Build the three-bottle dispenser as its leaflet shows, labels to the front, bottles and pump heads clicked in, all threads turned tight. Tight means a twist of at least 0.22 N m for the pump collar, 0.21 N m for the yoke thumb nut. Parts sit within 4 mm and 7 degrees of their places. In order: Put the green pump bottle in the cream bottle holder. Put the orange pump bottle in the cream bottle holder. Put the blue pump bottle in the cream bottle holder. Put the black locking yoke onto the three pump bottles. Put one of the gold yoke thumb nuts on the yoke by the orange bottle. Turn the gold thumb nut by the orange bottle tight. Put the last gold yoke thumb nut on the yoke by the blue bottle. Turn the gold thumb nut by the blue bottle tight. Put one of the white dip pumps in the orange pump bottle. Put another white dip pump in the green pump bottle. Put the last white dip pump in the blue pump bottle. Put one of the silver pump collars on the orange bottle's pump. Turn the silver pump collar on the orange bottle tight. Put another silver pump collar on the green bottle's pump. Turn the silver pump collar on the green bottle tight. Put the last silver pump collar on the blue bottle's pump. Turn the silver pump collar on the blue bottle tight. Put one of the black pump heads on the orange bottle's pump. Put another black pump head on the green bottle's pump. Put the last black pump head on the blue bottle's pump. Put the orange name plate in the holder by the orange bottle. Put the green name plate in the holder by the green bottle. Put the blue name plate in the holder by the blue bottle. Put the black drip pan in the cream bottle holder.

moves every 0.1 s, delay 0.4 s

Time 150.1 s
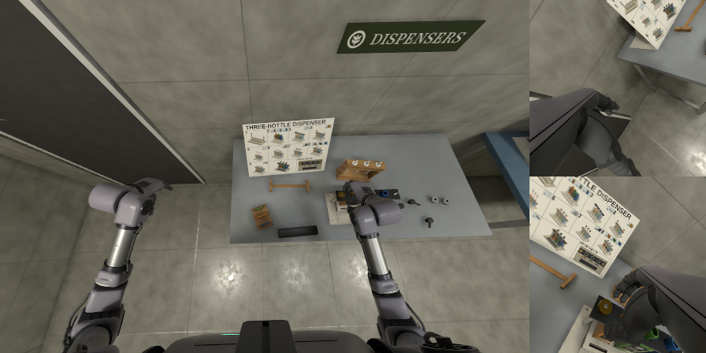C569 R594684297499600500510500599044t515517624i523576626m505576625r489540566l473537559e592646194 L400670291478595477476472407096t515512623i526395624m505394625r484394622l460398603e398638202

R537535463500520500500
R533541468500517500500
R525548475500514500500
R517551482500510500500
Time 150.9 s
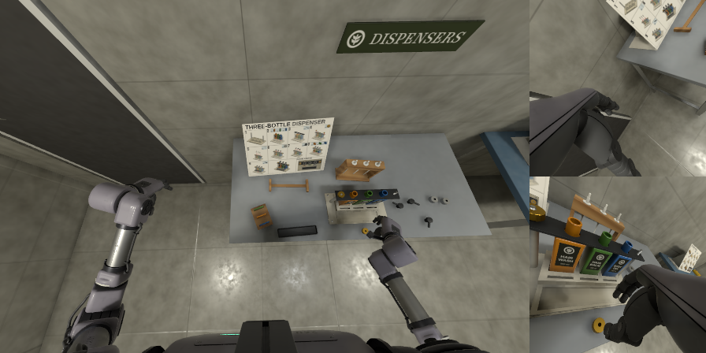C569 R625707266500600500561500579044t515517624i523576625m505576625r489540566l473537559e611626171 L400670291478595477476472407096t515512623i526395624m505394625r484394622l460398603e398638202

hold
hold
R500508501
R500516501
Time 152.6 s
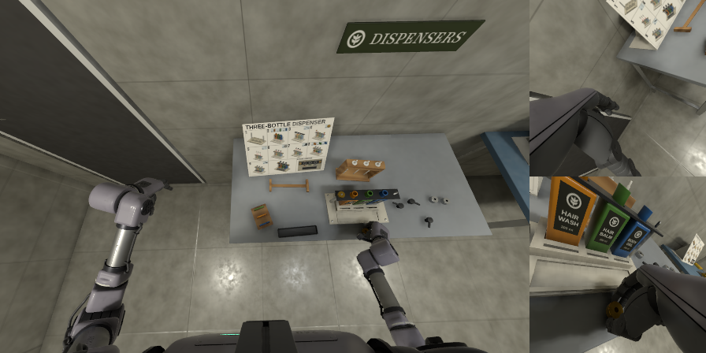C569 R626725265500600500563500578025t515526624i522566625m505566625r489540566l473537559e597638176 L400670291478595477476472407096t515512623i526395624m505394625r484394622l460398603e398638202

R501449500t503523492m500489496l500500498
R502443501499499500500t503521493i499488496m500490496r500500497l500500498
R506445501497498499500t502519494i499489497m500491497l500501498
R518459504491495497500t502516495i499490497m500493497r500501497l500501498
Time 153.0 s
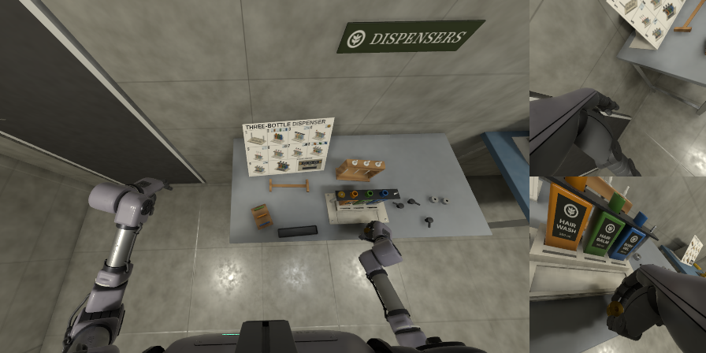C569 R626720265500600500563500578021t515529624i522565625m505565624r489540563l473537556e601635174 L400670291478595477476472407096t515512623i526395624m505394625r484394622l460398603e398638202

R531475508484490496500t501514496i499491498m500494498l500501498
R541493512480484496500t501512497i499492498l500501498
R545506513479481497500t501512497m500495498r500501499
R540510515480476502500t501511497i499493498l500501499
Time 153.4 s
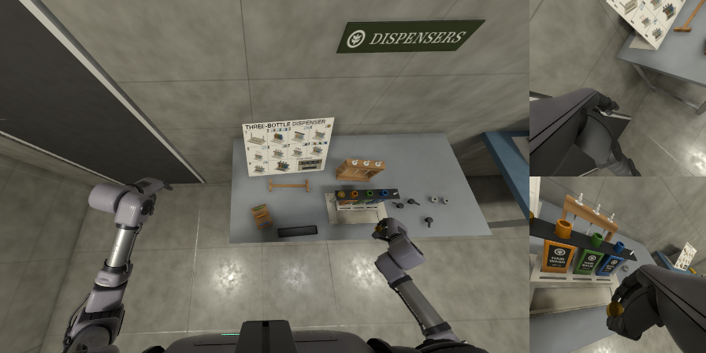C569 R627697265501600499562500579022t515528624i522565625m505565625r489540559l473538554e621616172 L400670291479595477476472407096t515512623i526395624m505394625r484394622l460398603e398638202

R531505519484473507500r500501499l500501499
R524499525489470510500t501512497r500502499
R514494530497467513500t501514497i499492498m500494498
R505487536505466515500t501515496i499491498
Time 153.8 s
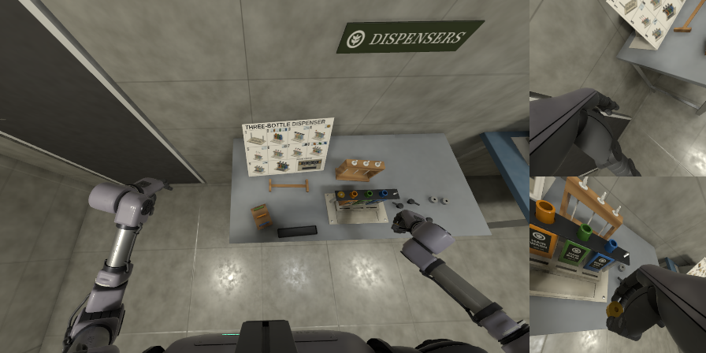C569 R644692268510596473545520587022t515528624i522565626m505565625r488541557l473539552e636601188 L400670291478595477476472407096t515512623i526395624m505394625r484394622l460398603e398638202

R500480542512466514500
R496477545518468513500t502514496
R494477544521472511500t502512497i499492498
R495483537519477509500t502511497i499493498m500495498
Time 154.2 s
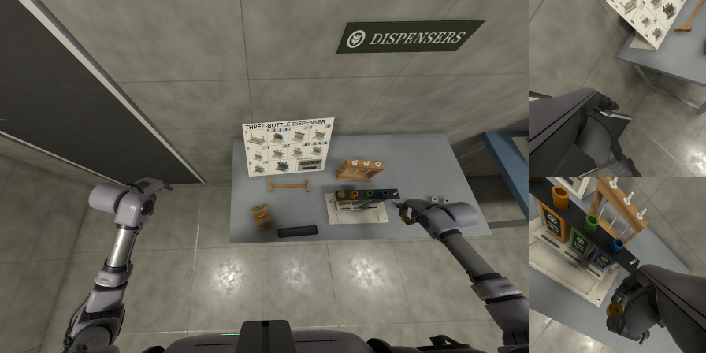C569 R654693278511592462501538593022t515528624i522565626m505565625r488543556l472540551e635607200 L400670291478595477476472407096t515512623i526395624m505394625r484394622l460398603e398638202

R496499523512486505500
R497511508505495502500t501510498i500494498m500496499
R499510501
Rt501511497i500493498
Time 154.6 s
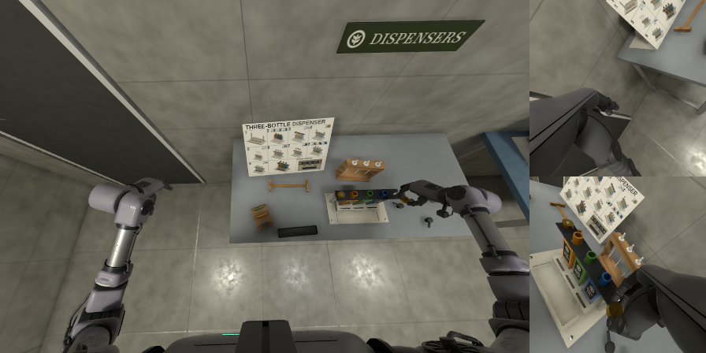C569 R653684297504599489453512588022t515528624i522565626m505565625r488543555l472540551e635608212 L400670291478595477476472407096t515512623i526395624m505394625r484394622l460398603e398638202

hold
hold
hold
R500502501t501513497i499492498m500494498
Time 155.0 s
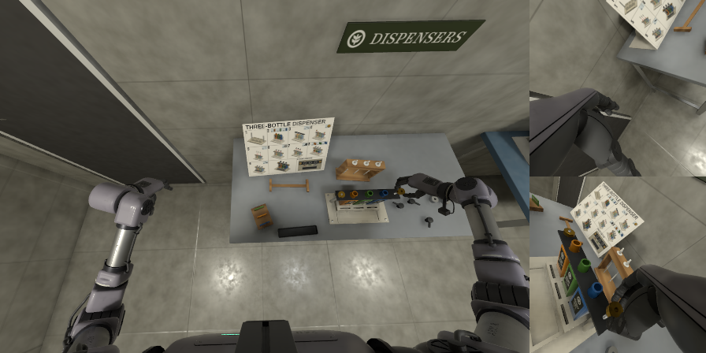C569 R651685304500600500442500582023t515527624i522565626m505565625r488543555l472540551e632612218 L400670291478595477476472407096t515512623i526395624m505394625r484394622l460398603e398638202

R500504501
R499505501500499500500t501514497
R500506500
R500506500t501512497m500495498
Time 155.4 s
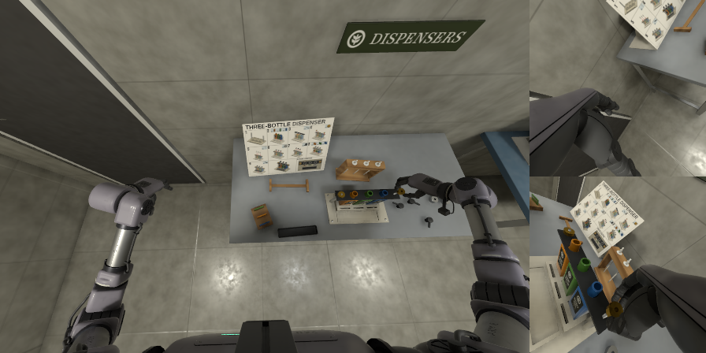C569 R652685304500600500442500582023t515528624i522565625m505565625r488543555l472540551e632613218 L400670291478595477476472407096t515512623i526395624m505394625r484394622l460398603e398638202

R500505500t501511497i500493498m500496498
R500505500t501509497i500494498
R500506500t501508498m500497499
R500506500t501509498
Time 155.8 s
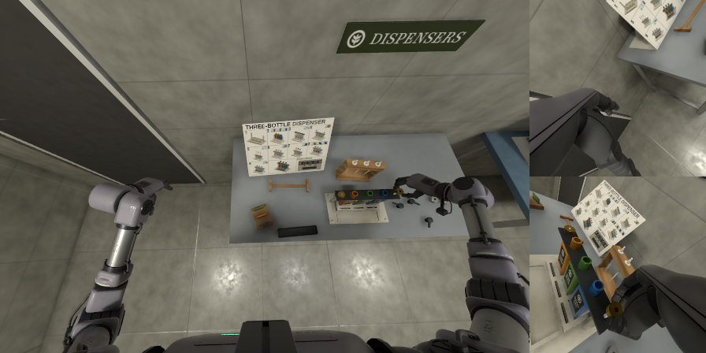C569 R652687304500600500442500581022t515528624i522565626m505565625r488543555l472540551e630614219 L400670291478595477476472407096t515512623i526395624m505394625r484394622l460398603e398638202

R500505500t501515496i499492498m500495498
R500504500t502519494i499490497m500493497
Rm500492497
Ri499489497
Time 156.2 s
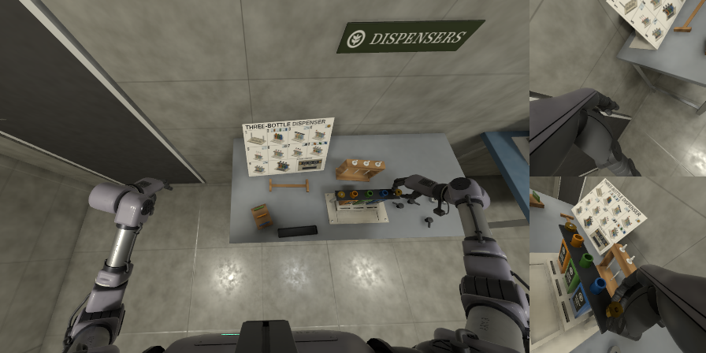C569 R651689304500600500442500581023t515527624i522565625m505565625r488543555l472540551e629616220 L400670291478595477476472407096t515512623i526395624m505394625r484394622l460398603e398638202

hold
hold
R501501500500508500500
R501501500500517500500
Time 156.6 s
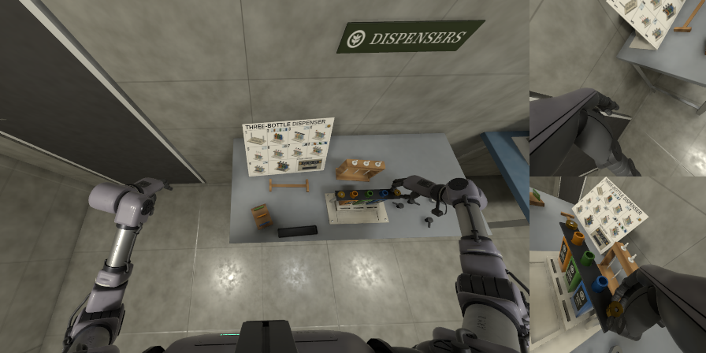C569 R651691304500600500442500581022t514528624i522565625m505565625r488543555l472540551e628617221 L400670291478595477476472407096t515512623i526395624m505394625r484394622l460398603e398638202

R501501500499527499500
R501502500499534499500
R501502500500536500500
R501501500501535500500
R501501500501527499500
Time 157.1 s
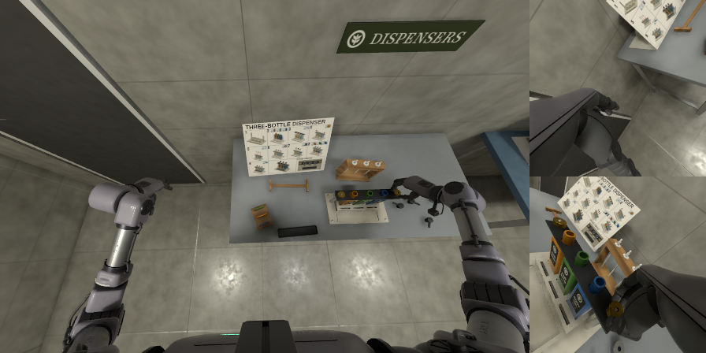C569 R652691304500600500456500590022t515528624i522565625m505565625r488543555l472540551e629616217 L400670291478595477476472407096t515512623i526395624m505394625r484394622l460398603e398638202

R500501500501518499500t501514497i499492498m500494499
R501501500501510500500t500505499i500497499m500498499
Rt501500500i500501500m500501500
Rt501500500
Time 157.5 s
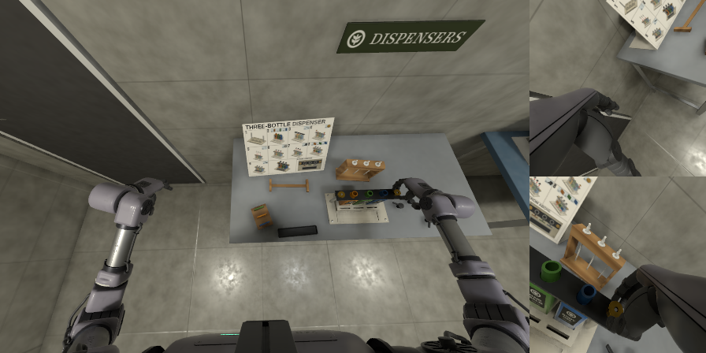C569 R651691304500600499504501600022t515528624i522565625m505564625r488543555l472540551e629618207 L400670291478595477476472407096t515512623i526395624m505394625r484394622l460398603e398638202

Ri500501500m500501500
Rt500500499i500501500m500501500
Rt500498500i500503500m500503500
Rt500494500i501507500m500507500r500499503l500499502
Rt500494500r500499505l501498505
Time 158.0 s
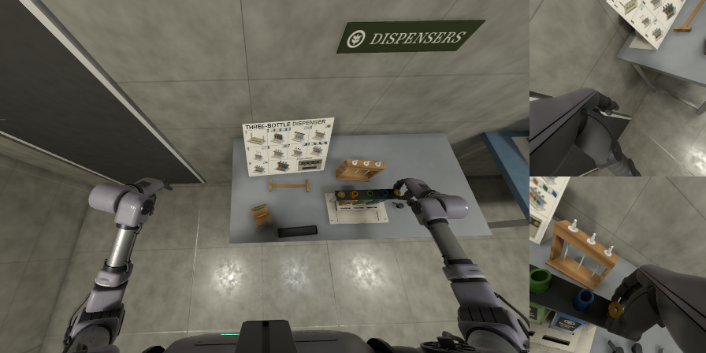C569 R652692304500600500516500599025t515526624i522567625m505566625r488543555l472540551e627620205 L400670291478595477476472407096t515512623i526395624m505394625r484394622l460398603e398638202

Rt500497500i500504500r500499505l501498507
R497500499r500499505l500499505
R483500493r500499505l500500504
R474500488r500498504
R492500489r500499503
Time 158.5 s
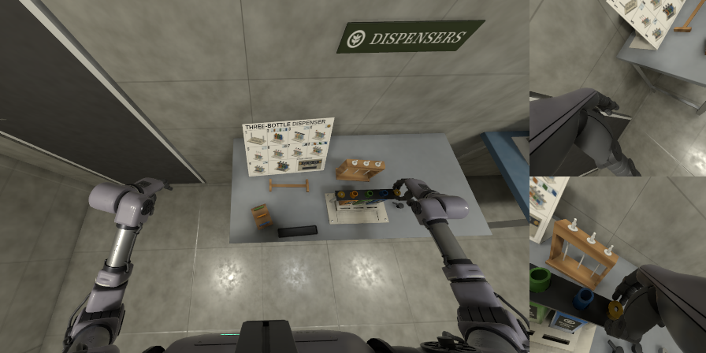C569 R652692304500600500517500599036t515521624i523573625m505572625r488542558l473539553e627620205 L400670291478595477476472407096t515512623i526395624m505394625r484394622l460398603e398638202

R520500492
R536500492m500494499
R539501493m500490498
R526501510i499493500m500493499
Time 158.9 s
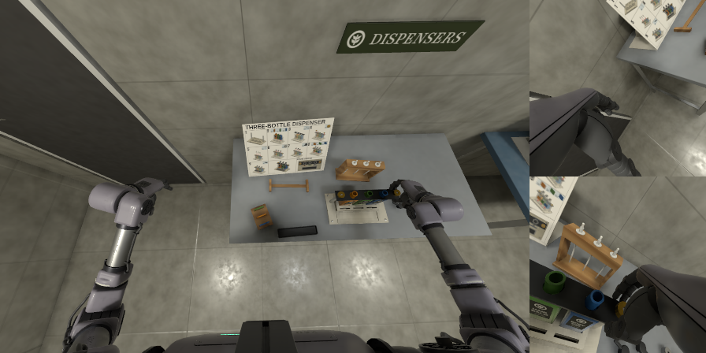C569 R646691302500600501517499599040t515520624i523574625m505577626r489541564l473538559e627620201 L400670291478595477476472407096t515512623i526395624m505394625r484394622l460398603e398638202

R509500529i499492499m500499500
R489499529i500498500m500502501
R477500514
R472501504i500501500
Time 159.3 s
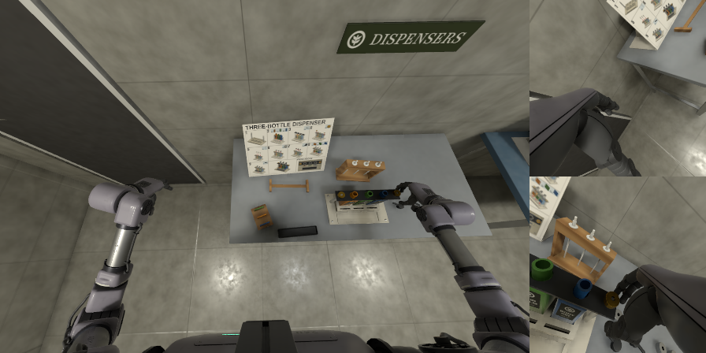C569 R656692300500600501516499599041t515520624i523580626m505573625r489540566l473538559e631615202 L400670291478595477476472407096t515512623i526395624m505394625r484394622l460398603e398638202

R468501503t505503501
R473500489t508508501
R485500472t504507500
R507501473t501502500
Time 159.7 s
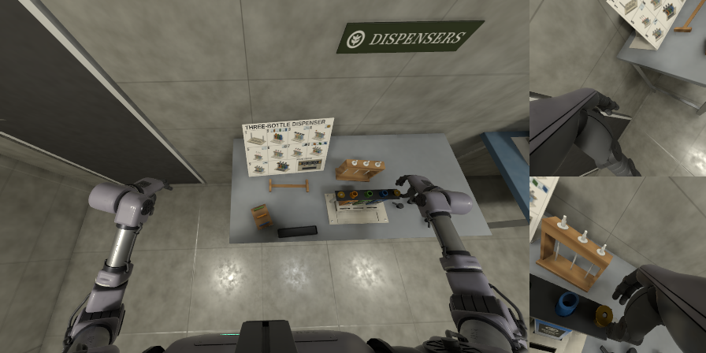C569 R655691308500600500516500599040t510518624i523573626m505573625r489540566l473538559e625622210 L400670291478595477476472407096t515512623i526395624m505394625r484394622l460398603e398638202

R525500488t499500500
R537500493m500496499
R539501493m500492498
R526501510m500494498
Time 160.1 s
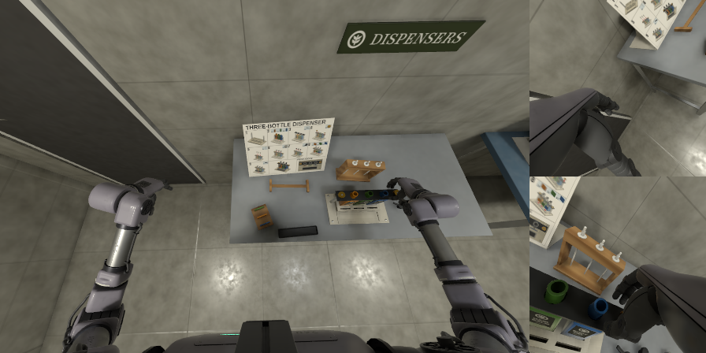C569 R644692303500600500517500599037t516521625i523573625m505573626r489540566l473538559e626622202 L400670291478595477476472407096t515512623i526395624m505394625r484394622l460398603e398638202

R509501529i499493500m500499500
R488500528i500498500
R477500514
R472500504i500501500m500501500
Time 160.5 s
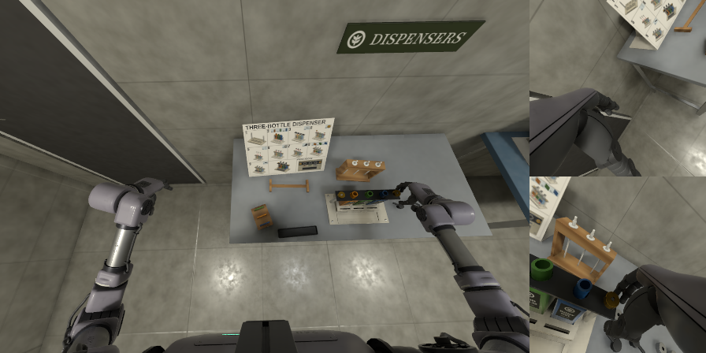C569 R654691300500600501516499599042t516521625i524581626m505575626r489540566l473538559e631615202 L400670291478595477476472407096t515512623i526395624m505394625r484394622l460398603e398638202

R469500504t505503499i500501500
R473500490t507508499
R484500472t504507499
R506501473t500501500
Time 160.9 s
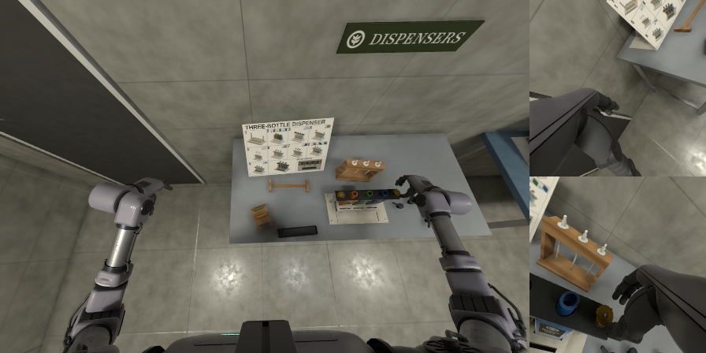C569 R655692308500600500516500599040t510518625i523572625m505573625r489540566l473538559e625623210 L400670291478595477476472407096t515512623i526395624m505394625r484394622l460398603e398638202

R525500486
R537500493m500496499
R538501493m500491499
R526502510i499493499m500493499
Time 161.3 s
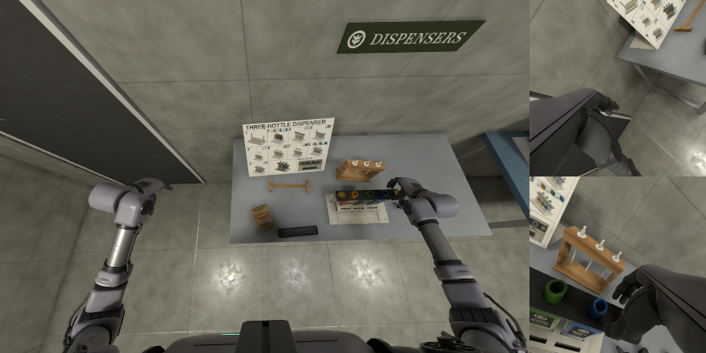C569 R644692303500600500517500599038t516521624i523573626m505574625r489540566l473538559e625622202 L400670291478595477476472407096t515512623i526395624m505394625r484394622l460398603e398638202

R509501529i499492499m500499500
R488499528i500498500
R477499513i500501500
R472501505m500501500
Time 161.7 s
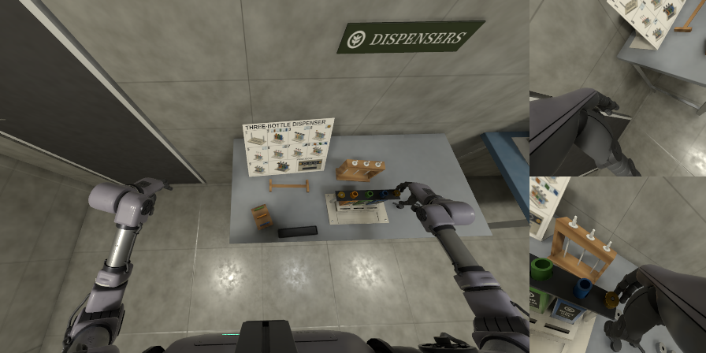C569 R656692300500600501516499599041t515521624i523579626m505574625r489540566l473538559e631615202 L400670291478595477476472407096t515512623i526395624m505394625r484394622l460398603e398638202

R469501507t505503500i500501500
R479500507t507508500
Rt504509500
Rt500502500
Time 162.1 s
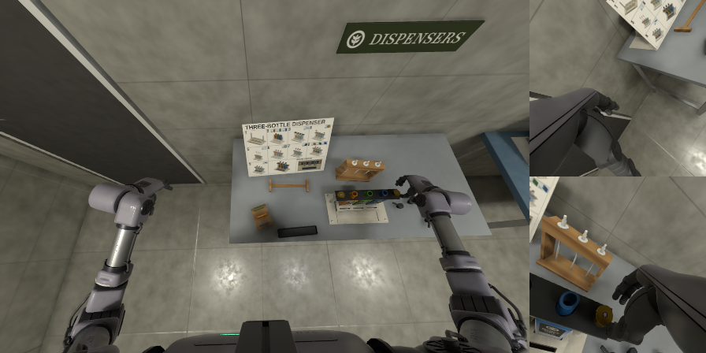C569 R655692308500600500516500599040t511518624i523572625m505573625r489540566l473538559e625623210 L400670291478595477476472407096t515512623i526395624m505394625r484394622l460398603e398638202

Rt499500500
R498500497
R493500482
R491501468
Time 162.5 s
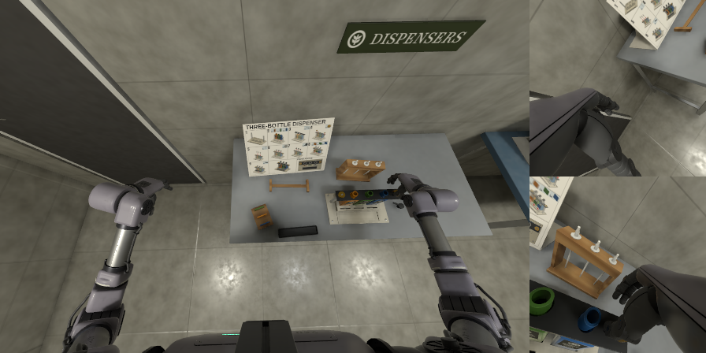C569 R647692310500600500516500599038t516521624i523573625m505573625r489540566l473538559e622626209 L400670291478595477476472407096t515512623i526395624m505394625r484394622l460398603e398638202

R506501473
R525500488
R538500493
R539500493m500491498
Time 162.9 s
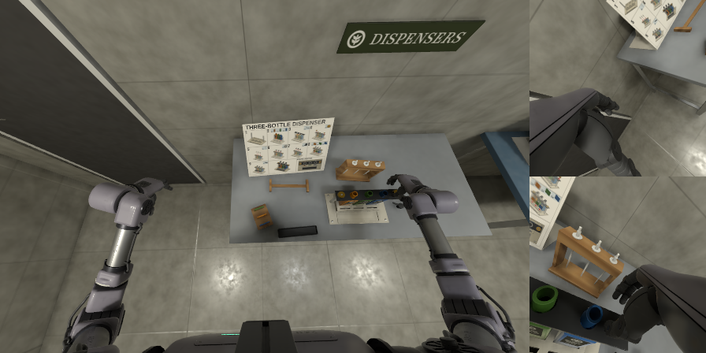C569 R645692307500600500517500599038t515521624i523573625m505573625r489540566l473538559e624624206 L400670291478595477476472407096t515512623i526395624m505394625r484394622l460398603e398638202

R526501510m500493499
R509501530i499492499m500499500
R488500529i500498500
R476500514
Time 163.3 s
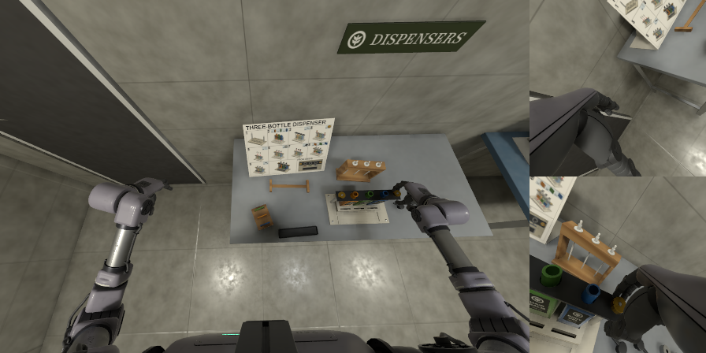C569 R652692300500600501516499599043t515521624i523580626m505578626r489540566l473538559e630616201 L400670291478595477476472407096t515512623i526395624m505394625r484394622l460398603e398638202

R472501504t501500500i500501500
R468501504
R473500490t507508500
R485500472500500500500
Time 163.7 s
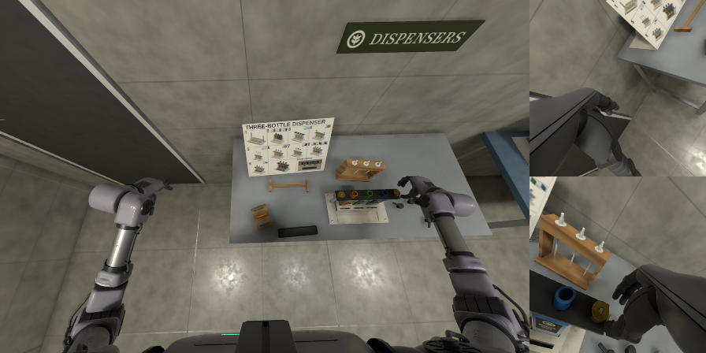C569 R657692308500600500516500599037t514520624i523573625m505573625r489540566l473538559e626622210 L400670291478595477476472407096t515512623i526395624m505394625r484394622l460398603e398638202

R507500473t501502500
R525500488t499500500
R537500493t499499500
R539501493m500491498
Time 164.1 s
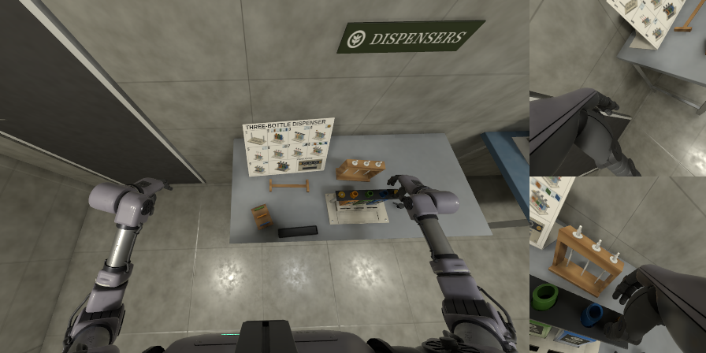C569 R645692307500600500516500599039t515519624i523573625m505573625r489540566l473538559e624624205 L400669291478595477476472407096t515512623i526395624m505394625r484394622l460398603e398638202

R526502510i499493500m500493499
R509501529i499491500m500499500
R488499529i500498500
R477499514m500502500
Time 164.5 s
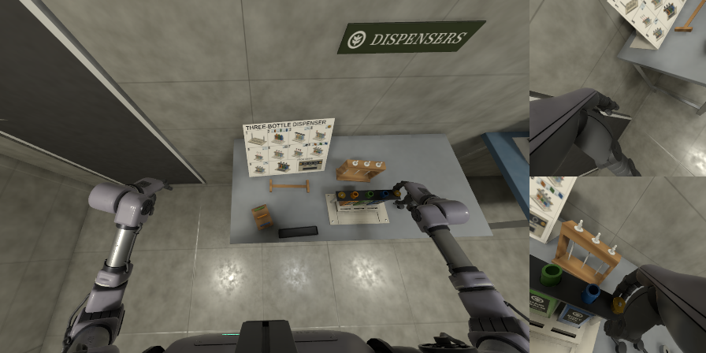C569 R652692300500600501516499599043t515521624i523580626m505578626r489540566l473538559e630616201 L400670291478595477476472407096t515512623i526395624m505394625r484394622l460398603e398638202

R472501505i500501500
R468501504t505503500i500501500
R473500489t507508500
R486500471t503507500
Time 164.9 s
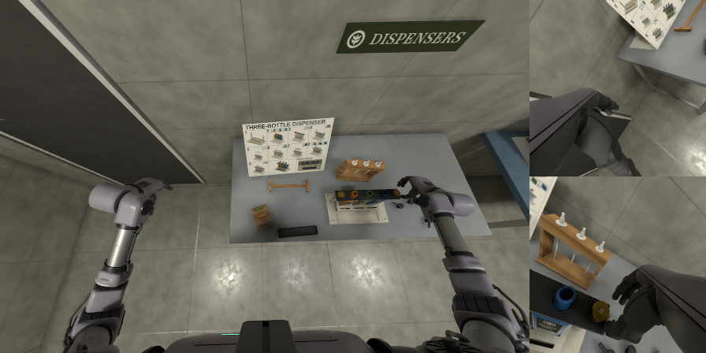C569 R657692308500600500516500599037t514520624i523572626m505572625r489540566l473538559e626622210 L400670291478595477476472407096t515512623i526395624m505394625r484394622l460398603e398638202

R507500473t500502500
R524500488t499500500
R537501493t499499500m500495499
R539501493m500491499
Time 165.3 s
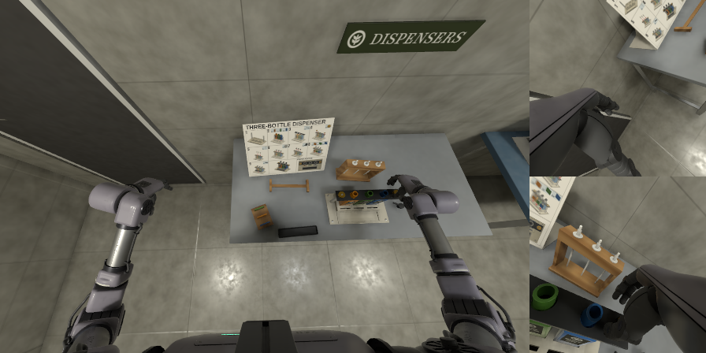C569 R645692307500600500516500599039t515519625i523573625m505574625r489540566l473538559e624625206 L400669291478595477476472407096t515512623i526395624m505394625r484394622l460398603e398638202

R527501510m500492499
R509500529i499492499m500499500
R488500528i500498500
R477500513m500502500
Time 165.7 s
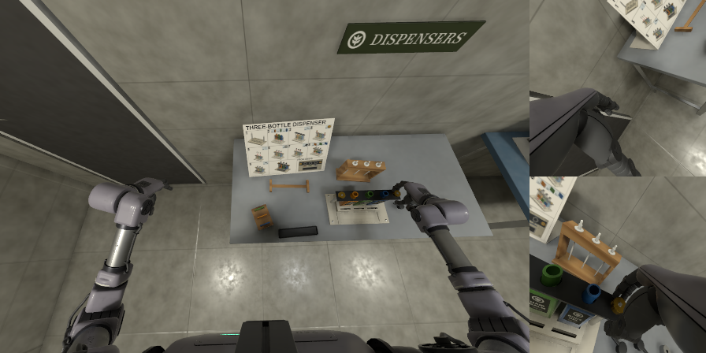C569 R652692300500600501516499599043t515521625i523579626m505578626r489540566l473538559e630617201 L400670291478595477476472407096t515512623i526395624m505394625r484394622l460398603e398638202

R472501505i500501500
R469501504
R472500489t507508500
R484500472t504508499
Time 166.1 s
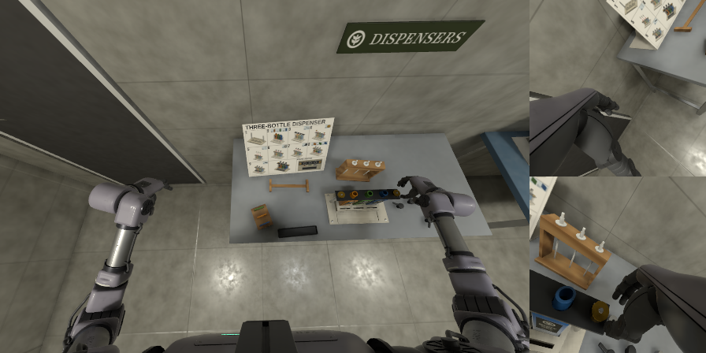C569 R657692308500600500516500599037t514520625i523572625m505572625r489540566l473538559e626622210 L400670291478595477476472407096t515512623i526395624m505394625r484394622l460398603e398638202

R507501473t501502500
R525500487t499499500
R537500492
R539501493t499499500m500491499
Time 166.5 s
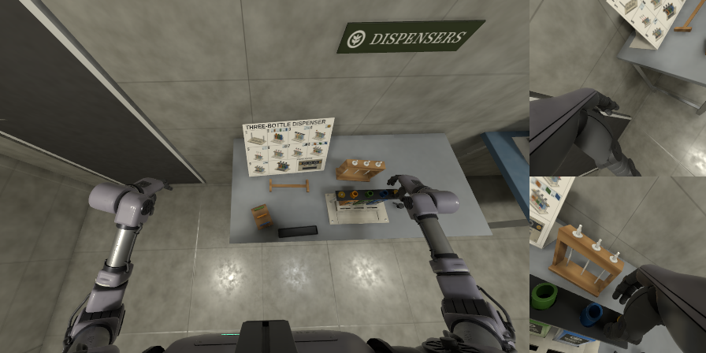C569 R645692307500600500516500599039t515519625i523573625m505573625r489540566l473538559e624625206 L400669291478595477476472407096t515512623i526395624m505394625r484394622l460398603e398638202

R527502510m500493499
R509500529i499492500m500498500
R488499528i500498500m500501500
R476500514
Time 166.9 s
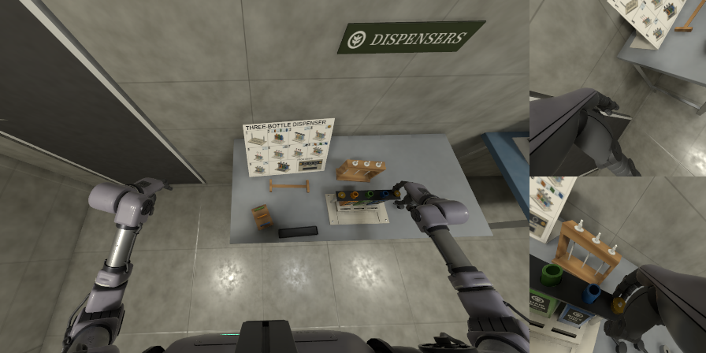C569 R652692300500600501516499599043t515521624i523580626m505578626r489540566l473538559e630617201 L400670291478595477476472407096t515512623i526395624m505394625r484394622l460398603e398638202

R472501505i500501500
R470501507t505503500
R479500507t507508500
R492499503t505510499
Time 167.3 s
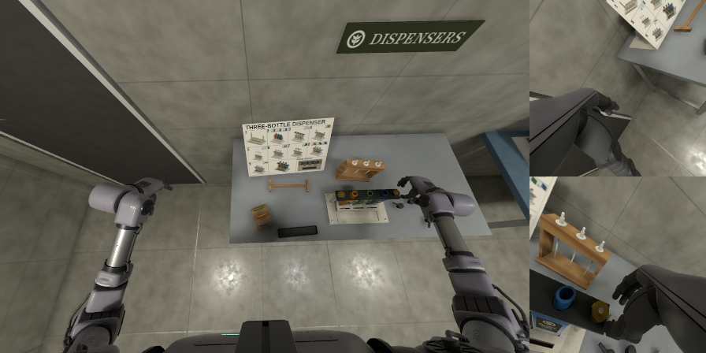C569 R657692308500600500516500599037t514520624i523573626m505572625r489540566l473538559e626622210 L400670291478595477476472407096t515512623i526395624m505394625r484394622l460398603e398638202

Rt501503500
Rt499500500
R500501499500498500500
R505501494500490500500t499499500
